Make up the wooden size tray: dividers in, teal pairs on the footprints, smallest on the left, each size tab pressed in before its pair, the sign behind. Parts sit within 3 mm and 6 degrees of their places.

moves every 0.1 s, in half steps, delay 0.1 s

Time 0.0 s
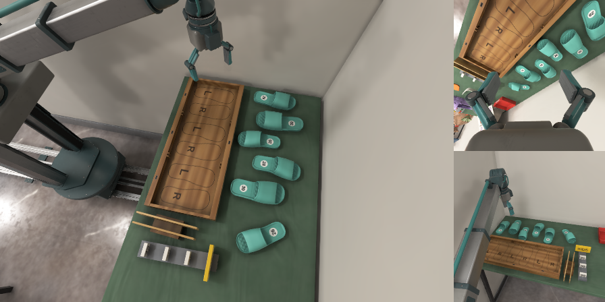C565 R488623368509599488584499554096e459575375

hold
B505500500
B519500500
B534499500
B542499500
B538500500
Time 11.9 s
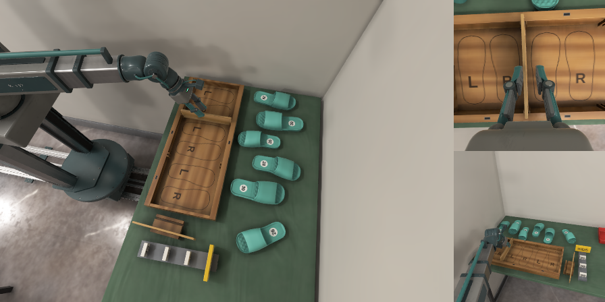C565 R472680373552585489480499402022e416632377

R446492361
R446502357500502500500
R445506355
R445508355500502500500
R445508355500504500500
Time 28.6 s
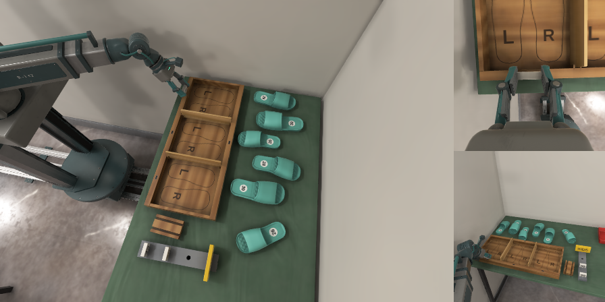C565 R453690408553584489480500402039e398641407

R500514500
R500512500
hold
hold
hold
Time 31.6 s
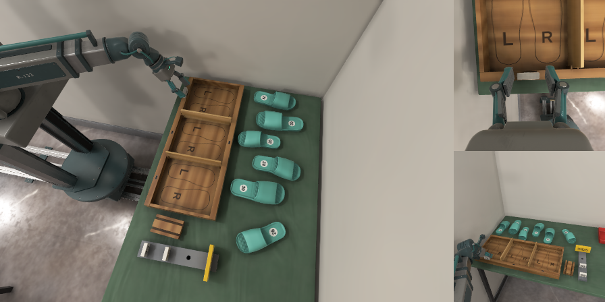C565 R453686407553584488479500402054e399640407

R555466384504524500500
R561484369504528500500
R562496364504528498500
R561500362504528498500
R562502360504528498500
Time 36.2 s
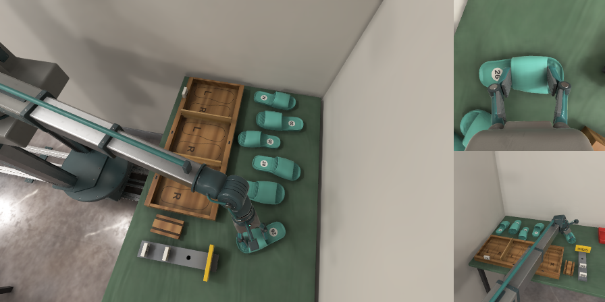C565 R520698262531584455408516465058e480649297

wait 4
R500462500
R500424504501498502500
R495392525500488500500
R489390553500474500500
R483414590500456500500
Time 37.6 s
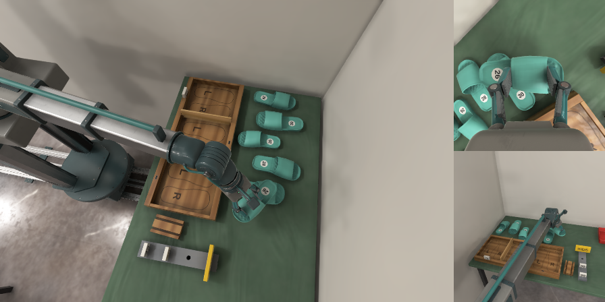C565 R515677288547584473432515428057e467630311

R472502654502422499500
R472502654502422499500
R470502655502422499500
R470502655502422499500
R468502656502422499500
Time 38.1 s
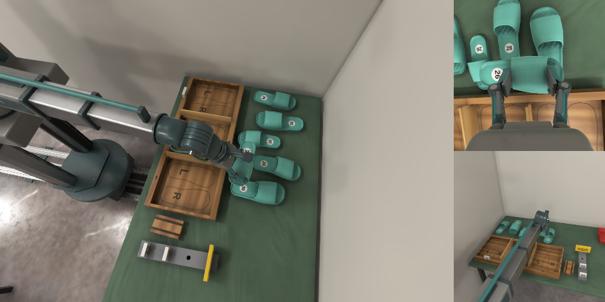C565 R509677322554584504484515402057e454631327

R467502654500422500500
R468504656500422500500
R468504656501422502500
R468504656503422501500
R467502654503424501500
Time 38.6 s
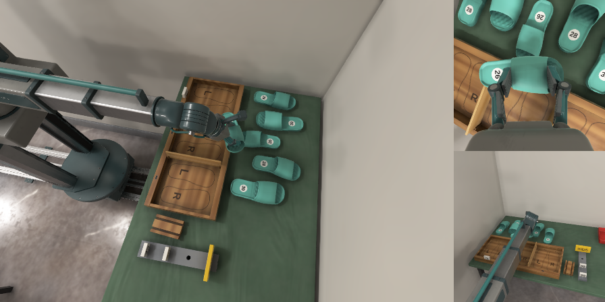C565 R503678353545584531536515408057e453631341

R467502654503422501500
R467502653501422502500
R467504653501422502500
R467504653501422502500
R467504653500424500500
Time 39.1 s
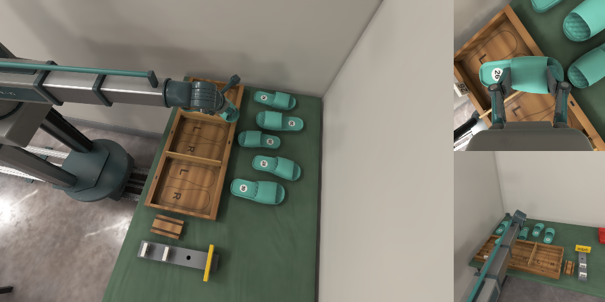C565 R497678381525584548574515435057e457632355

R468502647500426500500
R471502630501434502500
R476500605503446501500
R483500567503466501500
hold
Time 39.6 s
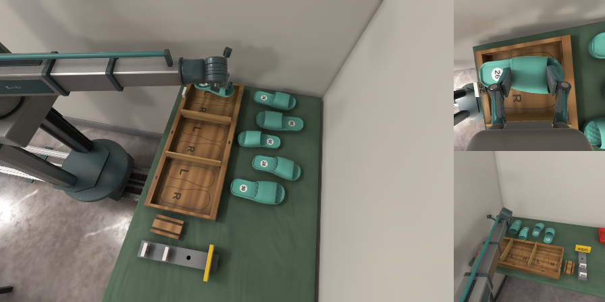C565 R491679407501584554596515475057e465632375

R498500513500494500500
hold
hold
hold
R501522502
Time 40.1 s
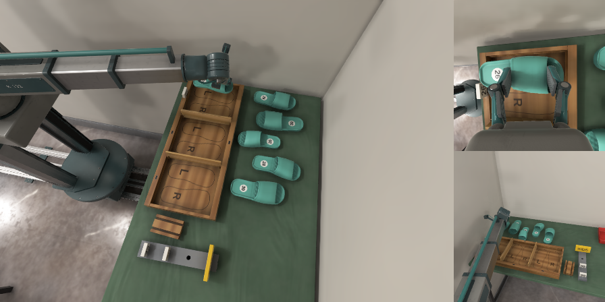C565 R491679410498584555597515479057e467632379

R500544504
R500562504
R502566504
R501560502
R501552502
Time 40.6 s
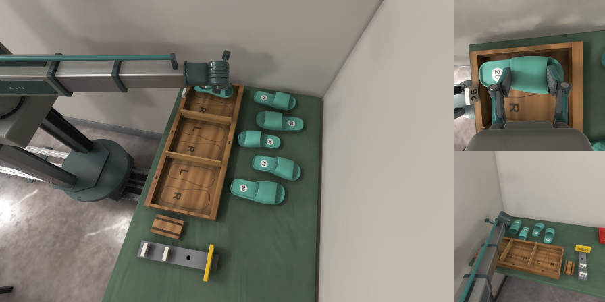C565 R491689411498584555597516479057e467641379

R501540502
R498528501
R500518500
hold
hold
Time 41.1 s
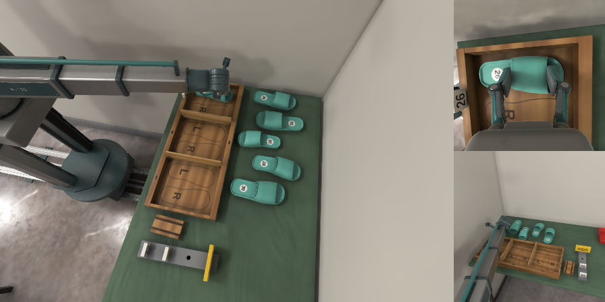C565 R491695411498584555597516479057e467646380

hold
R500502500500498500511
hold
hold
R500500500500500500500
hold
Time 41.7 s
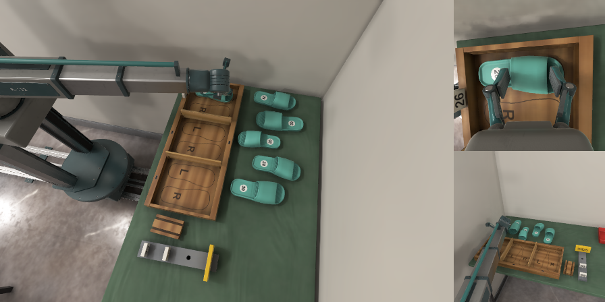C565 R491695411498584555597516480069e467647380

hold
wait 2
R500462500
R504428498500506500507
R514414484500534500500
R527428466500568500500
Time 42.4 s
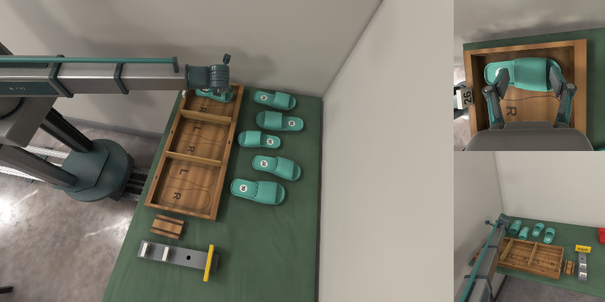C565 R491689411499584555596515478069e467643380

R539454450500596500500
R545474443500610500500
R548486441500616500500
R547494439500618500500
R547498439500620500500
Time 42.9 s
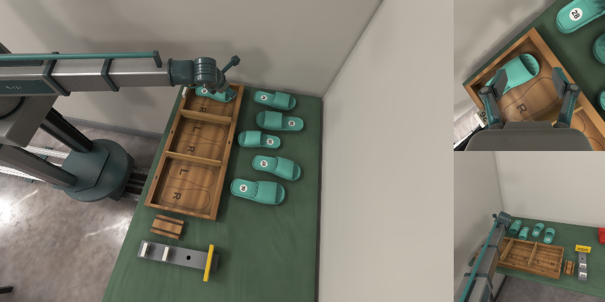C565 R499681401532584543562516423076e457634376

R546502438499620498500
R546502438499620498500
R546504436499618498500
R546504438499618498500
R544504437499618498500
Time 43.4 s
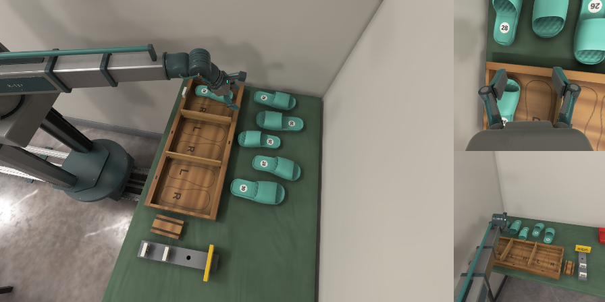C565 R509681387553585502479516404076e454634385

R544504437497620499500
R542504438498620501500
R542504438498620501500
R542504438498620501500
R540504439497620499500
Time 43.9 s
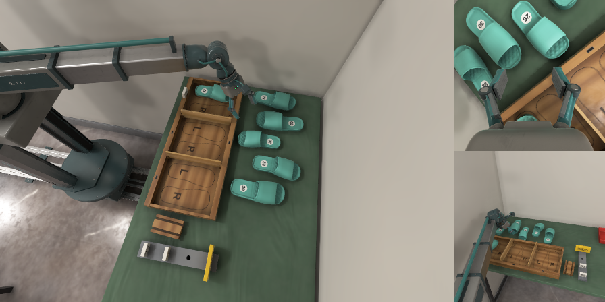C565 R516682376540585466419516443076e466634392

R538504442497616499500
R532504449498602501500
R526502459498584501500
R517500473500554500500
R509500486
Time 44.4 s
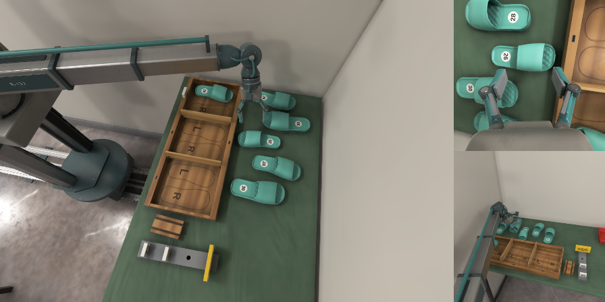C565 R523683365508585448402516510076e491635393

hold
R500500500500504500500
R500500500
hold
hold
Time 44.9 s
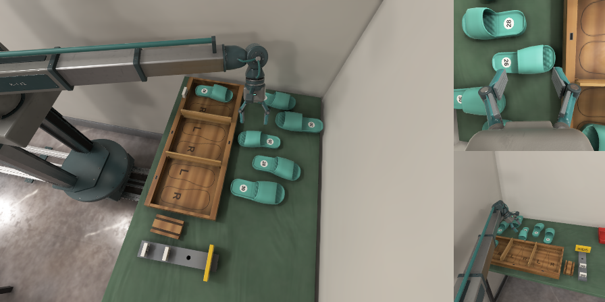C565 R524683364504585447403516518076e496635392

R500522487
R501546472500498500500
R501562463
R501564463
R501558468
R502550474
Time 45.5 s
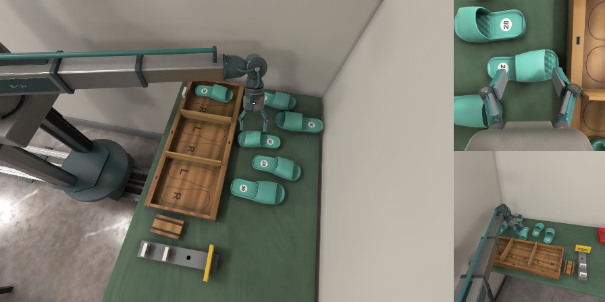C565 R524691359504585447403516517076e496642388

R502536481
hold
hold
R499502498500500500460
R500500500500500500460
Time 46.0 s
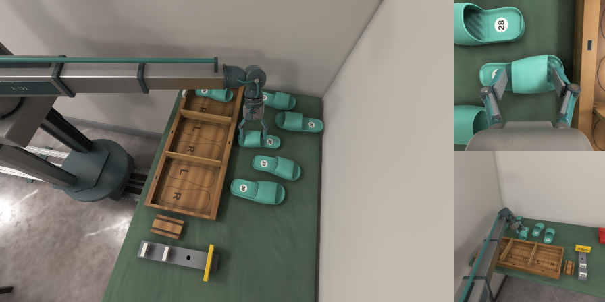C565 R524697356504585447403516517076e496648385

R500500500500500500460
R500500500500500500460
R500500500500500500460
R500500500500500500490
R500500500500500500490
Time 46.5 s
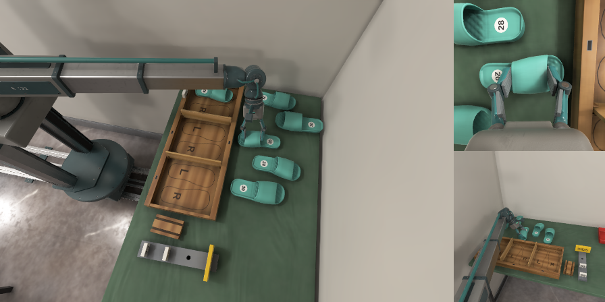C565 R524697356505585447403516517058e496648385

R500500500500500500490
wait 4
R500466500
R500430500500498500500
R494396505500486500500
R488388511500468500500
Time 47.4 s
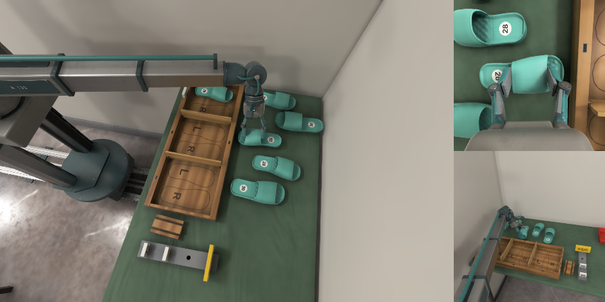C565 R524691356505585447403516516058e496644385

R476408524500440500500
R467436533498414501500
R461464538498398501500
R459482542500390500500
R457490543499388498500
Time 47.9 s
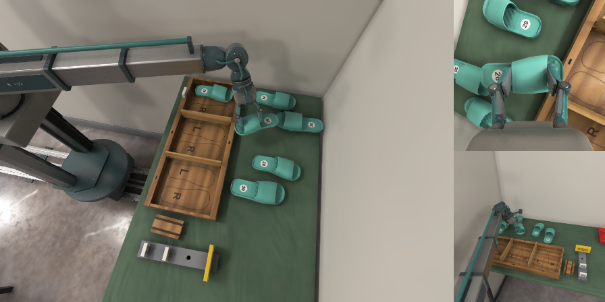C565 R519677361528585455406515469058e480630386

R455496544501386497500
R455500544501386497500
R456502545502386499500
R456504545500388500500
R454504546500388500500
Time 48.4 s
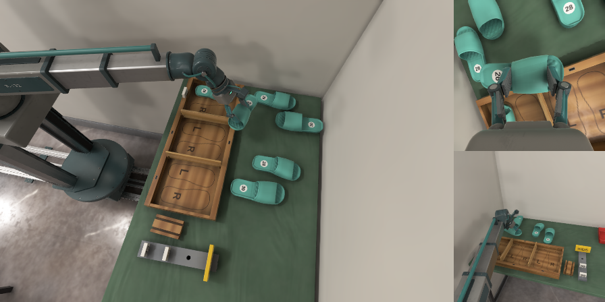C565 R510676370552585489455516412058e457629378

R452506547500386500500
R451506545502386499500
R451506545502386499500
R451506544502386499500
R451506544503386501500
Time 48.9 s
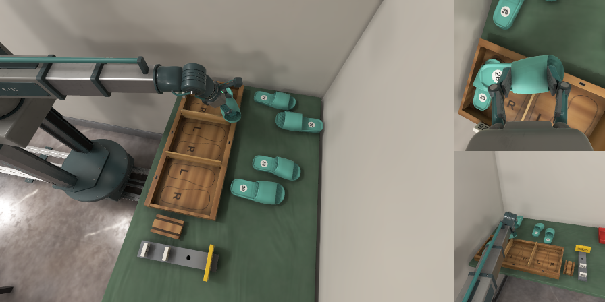C565 R499677380543585531537515408058e450630364

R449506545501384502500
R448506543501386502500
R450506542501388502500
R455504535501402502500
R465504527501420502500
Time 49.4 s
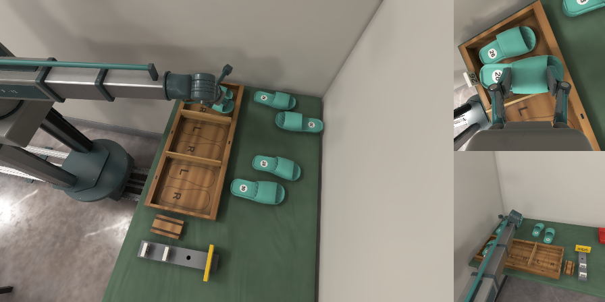C565 R490678388513585551587515453058e457631361

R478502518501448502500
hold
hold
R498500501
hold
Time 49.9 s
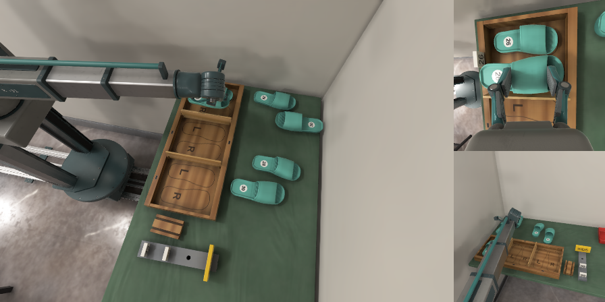C565 R486679391497585553597516480058e463632362

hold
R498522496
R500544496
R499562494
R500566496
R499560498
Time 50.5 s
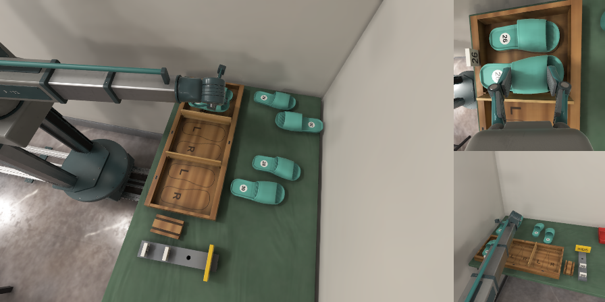C565 R486687390497584553597516480058e463639362

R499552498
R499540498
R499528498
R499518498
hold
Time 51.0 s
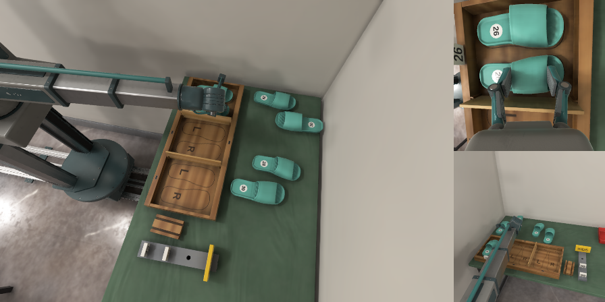C565 R486694390497585553597516480058e463645362

hold
hold
R500502500500500500511
hold
hold
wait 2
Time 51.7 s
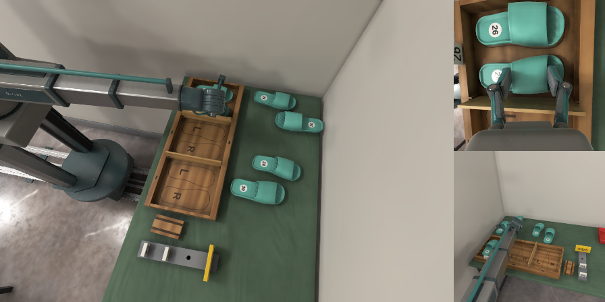C565 R486695390497584553597516480064e463646361

hold
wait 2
R500462500
R498426496500502500487
R488404472499510498500
R473408444499518498500
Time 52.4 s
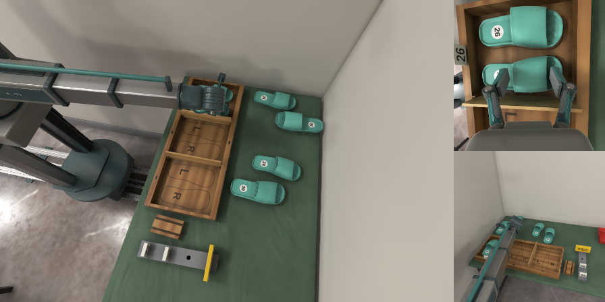C565 R486689389497585553597516480068e462638361

R459436408499530498500
R447462385498536496500
R442488370498542496500
R439498365498544496500
R438504363498544496500
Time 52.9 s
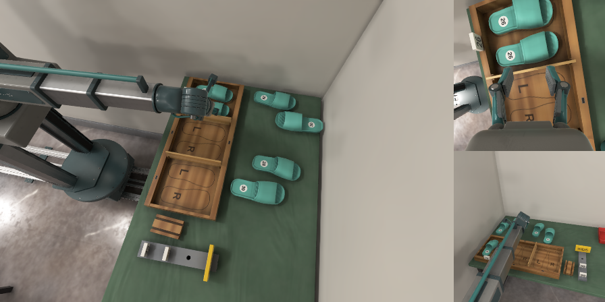C565 R477678370511585552590514459056e445631343

R438504363498544496500
R438506363497544495500
R438506363495546496500
R439506360495546496500
R439506360496546497500
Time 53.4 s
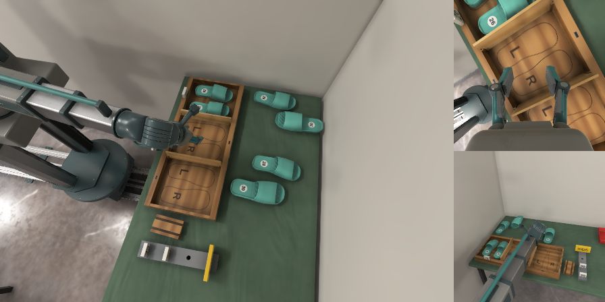C565 R465679342528585544574510433056e423632324

R437506361496544497500
R438506363496544497500
R438506363495544498500
R437506361495546498500
R437506361495546498500
